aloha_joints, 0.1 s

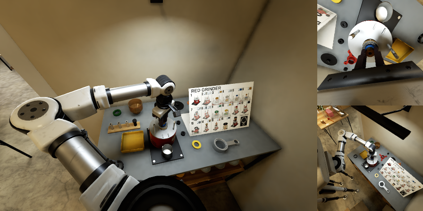R joints -66 105 85 126 75 85 -114, 622 6 166, 0 0 -100, -81 59 0, 23. Torso joints 638. Base. Head 4 44. Camera 252 5 634, 72 5 -69, 6 -100 0
[-1.146, 1.828, 1.491, 2.202, 1.315, 1.480, -1.996, 0.21, 0.638, 0.000, 0.000, 0.000, 0.065, 0.761]

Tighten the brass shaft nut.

[-1.138, 1.785, 1.470, 2.201, 1.337, 1.523, -1.521, 0.17, 0.638, 0.000, 0.000, 0.000, 0.064, 0.762]
